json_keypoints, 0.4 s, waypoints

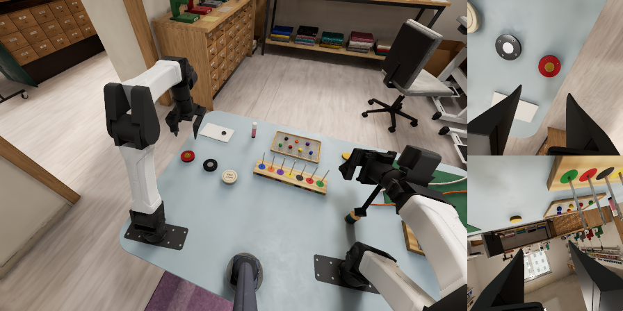R 349 -305 122, 86 19 -48, -16 98 10, 75. L 396 298 126, 0 1 -100, 1 100 1, 75. Camera -85 15 640, 62 12 -77, 19 -98 0
{"right": {"points": [246.1, -328.2, 179.8, 356.5, -352.0, 117.3, 340.9, -258.7, 126.6]}, "left": {"points": [396.1, 296.7, 245.9, 396.4, 345.1, 126.2, 395.7, 250.1, 125.5]}}

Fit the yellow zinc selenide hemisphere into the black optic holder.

{"left": {"points": [395.9, 297.8, 241.6, 396.6, 334.7, 121.9, 396.1, 262.7, 121.3]}}
